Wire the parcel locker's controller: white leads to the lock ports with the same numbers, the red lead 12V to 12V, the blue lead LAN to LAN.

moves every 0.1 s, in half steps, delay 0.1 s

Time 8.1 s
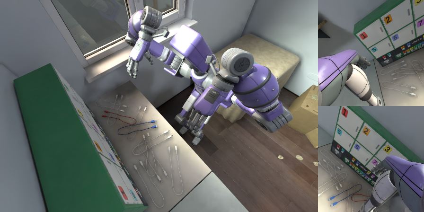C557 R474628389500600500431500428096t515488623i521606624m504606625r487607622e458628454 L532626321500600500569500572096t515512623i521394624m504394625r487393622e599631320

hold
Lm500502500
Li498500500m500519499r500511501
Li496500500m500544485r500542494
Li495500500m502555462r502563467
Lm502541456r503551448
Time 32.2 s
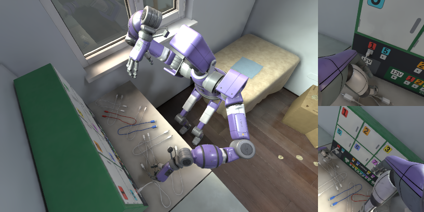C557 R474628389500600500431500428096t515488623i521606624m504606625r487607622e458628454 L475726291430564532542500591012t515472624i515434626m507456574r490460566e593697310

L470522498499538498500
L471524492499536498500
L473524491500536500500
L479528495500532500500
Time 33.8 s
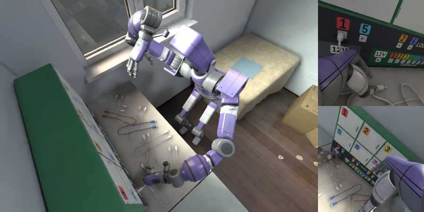C557 R474628389500600500431500428096t515488623i521606624m504606625r487607622e458628454 L463740296453564561579500561012t515472624i515434626m506456574r490460566e571703314

L482524522499504498500
L489524514
L494520510
L499516503
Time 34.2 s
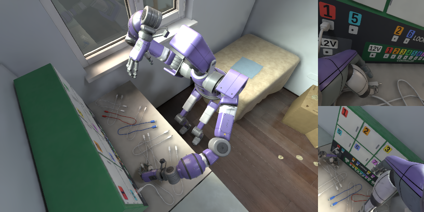C557 R474628389500600500431500428096t515488623i521606624m504606625r487607622e458628454 L460745299455565561580500560012t515472624i515434626m506456574r490460566e569705316

L500512500
L500508500
hold
hold
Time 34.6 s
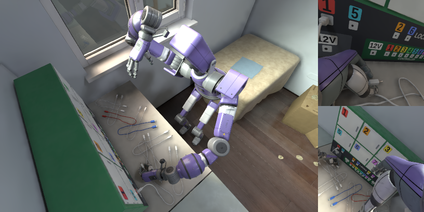C557 R474628389500600500431500428096t515488623i521606624m504606625r487607622e458628454 L460747299454565561580500560012t515472624i515434626m506456574r490460566e568706316

hold
Lt500495500i500506500
hold
Lt500495500i501507500
Lt500495500i501507500
Lt500496500i501506500
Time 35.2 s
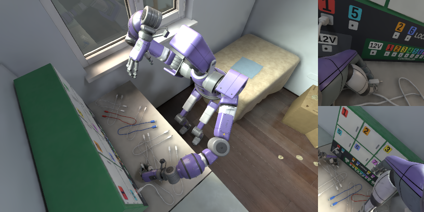C557 R474628389500600500431500428096t515488623i521606624m504606625r487607622e458628454 L460747299454565561580500560005t515468624i515440626m506456574r490460566e568706316

Lt500499500i500502500
Lt501488496i502513495m501500499r500500499
Lt503475490i505525488m501500497r500500497
Lt504467484i507532482
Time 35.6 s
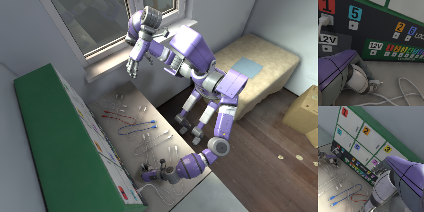C557 R474628389500600500431500428096t515488623i521606624m504606625r487607622e458628454 L460747299454565561580500560002t515466625i516443626m506456574r490460566e568706316

Lm500500497r500500497
Lt504467484i506532482m500500497r500500497
Li507532482m500500497
Lm500500497r500500497
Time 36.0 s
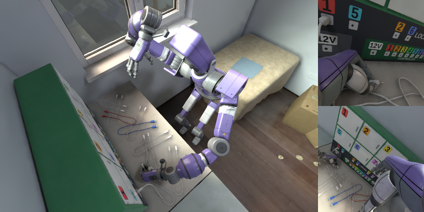C557 R474628389500600500431500428096t515488623i521606624m504606625r487607622e458628454 L460747299454565561580500560000t515465624i516444626m507456570r490459562e568706316

hold
Lm500500497r500499497
L503494496
L508484489500498500500
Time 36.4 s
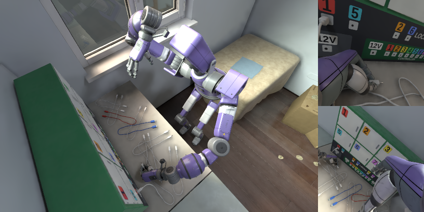C557 R474628389500600500431500428096t515488623i521606624m504606625r487607622e458628454 L460747299454565561580500560000t514465624i516444625m507456567r490459559e568706316

L513472482500492500500t505468484m500500497r500499498
L520466481501482497500
L521462485504472495500
L521460494506466495500
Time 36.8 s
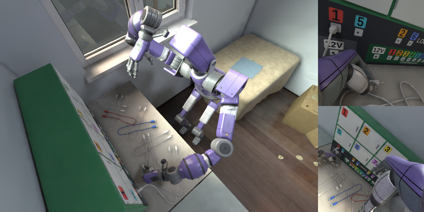C557 R474628388500600500431500428096t515488623i521606624m504606625r487607622e458628454 L463742296451565558576499565000t514465624i516444625m507456564r490458556e573703314

L519464506506466495500
L516468519506466495500e537466485
L510474529507466496500e527494495
L504478534507464496500
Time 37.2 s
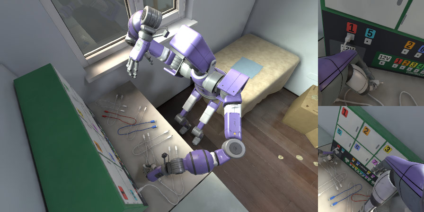C557 R474628389500600500431500428096t515488623i521606624m504606625r487607622e458628454 L467735297441565547558494581000t514465624i516444625m507456563r490458556e583694309

L497480538507462496500
L487484540507462496500
L481490541508462498500
L477494539508462498500
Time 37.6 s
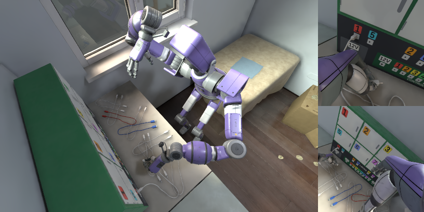C557 R474628389500600500431500428096t515488623i521606624m504606625r487607622e458628454 L466731304432565534535488593000t514465624i516444625m507456563r490458556e583697310

L474498538508460498500
L472498537509462500500e437516521
L469498536509462500500e431512524
L466494531508462498500e425508529
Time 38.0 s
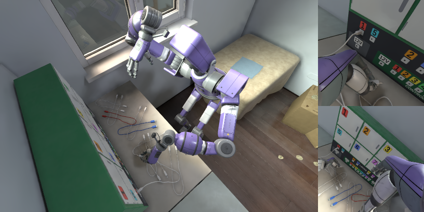C557 R474628389500600500431500428096t515488623i521606624m504606625r487607622e458627454 L459729313424564515504481598000t514465624i516444625m507456563r490458556e568702315

L464494527508462498500e421506534
L461496515507462501500t506468485i507532483m500499499r499499500e424502536
L460502505508462503500
L462510495508462503500
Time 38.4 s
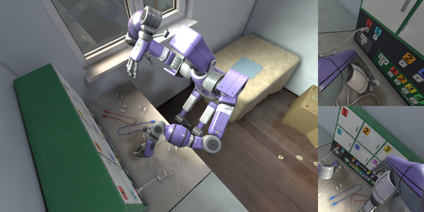C557 R474628389500600500431500428096t515488623i521606624m504606625r487607622e458628454 L452729316422563498477475594000t515464624i516444626m507455563r490457556e552704322

L466520490508462503500
L470528489505464502500
L471528488506464504500
L475526486506468504500
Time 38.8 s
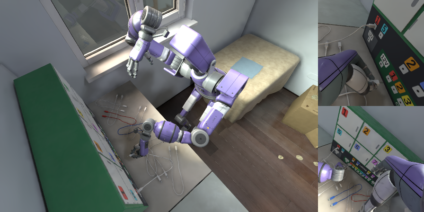C557 R474628389500600500431500428096t515488623i521606624m504606625r487607622e458628454 L444733313424562480453470583000t515464624i516444626m507455562r489457556e540705333

L478526489504474503500e459488539
L480524488503482501500e465480529
L486518489501488502500e476482519
L492510493e488490508
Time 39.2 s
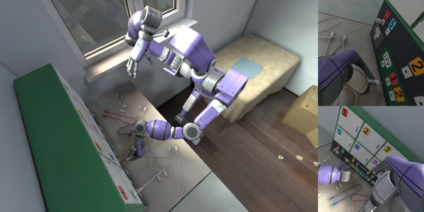C557 R474628389500600500431500428096t515488623i521606624m504606625r487607622e458627454 L440738310428562469440466573000t515465624i516444626m507455562r489457556e532702339

hold
L500500500
hold
L499500498
L495498494503498501500
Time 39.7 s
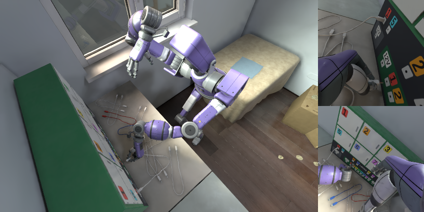C557 R474628389500600500431500428096t515488623i521606624m504606625r487607622e458628454 L439739310428561468439466572000t515465624i516444626m507455562r489457556e532701339

L492498493505496502500e489484505
L492498493e490482503
L495498494e494486501
L495502496
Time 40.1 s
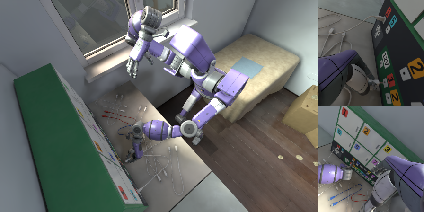C557 R474628389500600500431500428096t515488623i521606624m504606625r487607622e458627454 L438739308428562468438464570000t515465624i516444626m507455562r489457556e530699340

L496502497
L496504497
L495504496
L495502496
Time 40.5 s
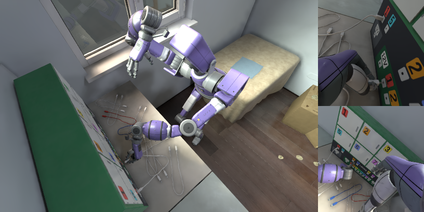C557 R474628389500600500431500428096t515488623i521606624m504606625r487607622e458627454 L437739308428562468438464570000t515465624i516444626m507455562r489457556e529698341

L496498497
hold
hold
L495500498
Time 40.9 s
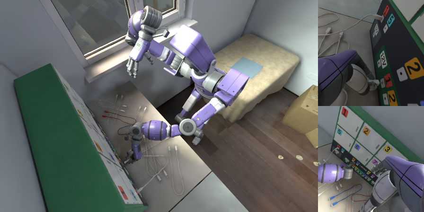C557 R474628389500600500431500428096t515488623i521606624m504606625r487607622e458627454 L436739307428562468438464570000t515464624i516444626m507455562r489457556e529698342

L492500497
L491500496
L489500496
L489500496
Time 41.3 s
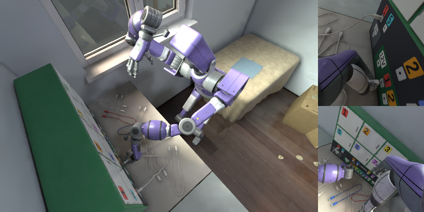C557 R474628389500600500431500428096t515488623i521606624m504606625r487607622e458627454 L436739307428562468438464570000t515464624i516444626m507455562r489457556e528697343

L489498496
L488498495
L487498496
L485500497
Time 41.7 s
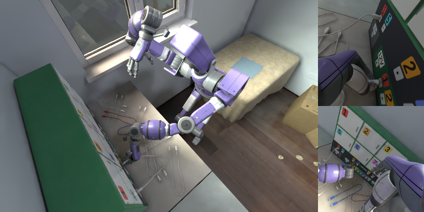C557 R474628389500600500431500428096t515488623i521606624m504606625r487607622e458627454 L435739306428562468438464570000t514464624i516444626m507455562r489457556e526696345

L484500495
hold
hold
hold
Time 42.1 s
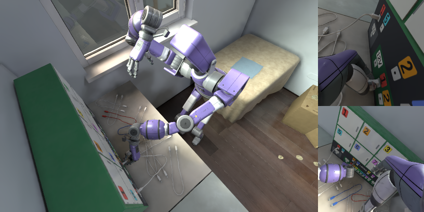C557 R474628389500600500431500428096t515488623i521606624m504606625r487607622e458627454 L434739305428562468438464569000t514464624i516443626m507455562r489457556e525695346

L495502498t506476490i505526488
L501502497t502492498i502509497
Lt500501500i500499500
L499502498
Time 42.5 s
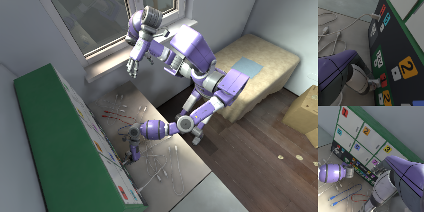C557 R474628389500600500431500428096t515488623i521606624m504606625r487607622e458627454 L434739305428562468438464570001t514465624i516443626m507455562r489457556e526696345

Lt500501500i500498500
Lt500502500i500498500
Lt500505499i499494499m500500502r500501501
Lt501508500i499493499r500501505
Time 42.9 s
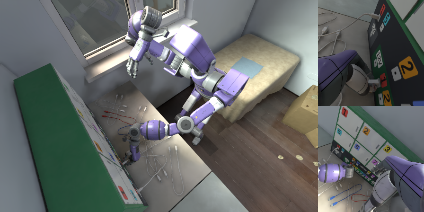C557 R474628389500600500431500428096t515488623i521606624m504606625r487607622e458627454 L434739305428562468438464570004t514467624i516440626m507455562r489457556e526696345

Lt501506500m500500505r501503507
Lt501502501i500498500m499501508r501502507
L501498502r500501505
L509490504m500499504r500500503e512496480
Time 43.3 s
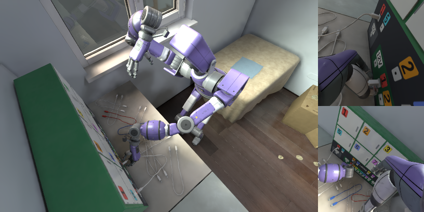C557 R474628389500600500431500428096t515488623i521606624m504606625r487607622e458627454 L434739305428562468438464570013t515473624i515434625m506456569r490460564e526696345

L519484506500502500500m500500502e524496463
L526480507499512498500m500500502
L526482507496522497500
L525484505496528497500m500500502
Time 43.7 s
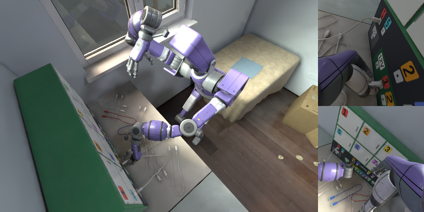C557 R474628389500600500431500428096t515488623i521606624m504606625r487607622e458628454 L438735307427562472442465574013t515473625i515434625m506456572r490460566e533696335

L525486505496532497500
L525486505495536498500
L525488505495538498500
L525488505495536498500e554492457
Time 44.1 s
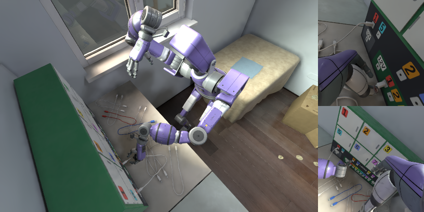C557 R474628389500600500431500428096t515488623i521606624m504606625r487607622e458628454 L443733309423562486458468585012t515473625i515434625m506456574r490460566e542697327

L522488504495536498500e552488460
L522488504495536498500e552490465
L525488505495538498500e555492467
L525486505494536501500e554490470
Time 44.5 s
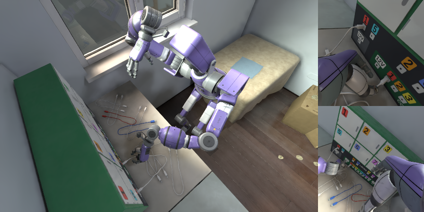C557 R474628389500600500431500428096t515488623i521606624m504606625r487607622e458628454 L448730311423563506485473595012t515473625i515434625m506456574r490460566e556695317

L527488504494536501500
L525490505494538501500
L524488503494538501500
L524490503494536501500
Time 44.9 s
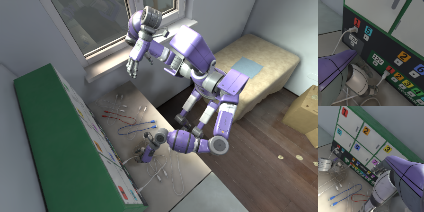C557 R474628389500600500431500428096t515488623i521606624m504606625r487607622e458628454 L453728312426564521508477597012t515473625i515434625m506456574r490460566e565694313

L524490503494536501500
L522492504495536503500e542478485
L522490504496536502500
L525490505495538503500
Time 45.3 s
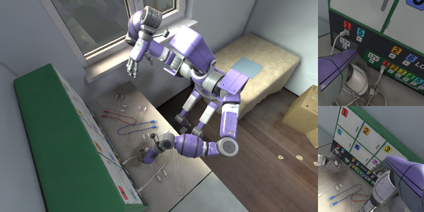C557 R474628389500600500431500428096t515488623i521606624m504606625r487607622e458628454 L459726314434564539537483591012t515473625i515434625m506456574r490460566e576689309

L525490505495538503500
L523490506496536505500
L522490504496536505500
L523492506496538505500
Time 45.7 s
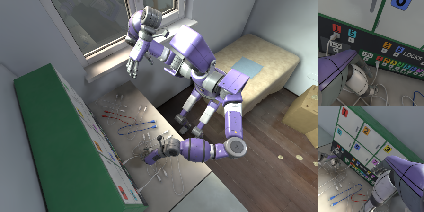C557 R474628389500600500431500428096t515488623i521606624m504606625r487607622e458628454 L464724316443564551558486581012t515473625i515434625m506456574r490460566e581686308

L522490504496536505500
L522492507496536505500
L523490506496538505500
L524490508498538505500
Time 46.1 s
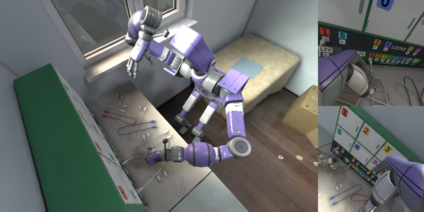C557 R474628389500600500431500428096t515488623i521606624m504606625r487607622e458628454 L470722318458565564579492561012t515473625i515434625m506456574r490460566e585687307

L522490509498538505500
L522492509498538505500e493514504
L522490507498536505500
L520490508499532507500
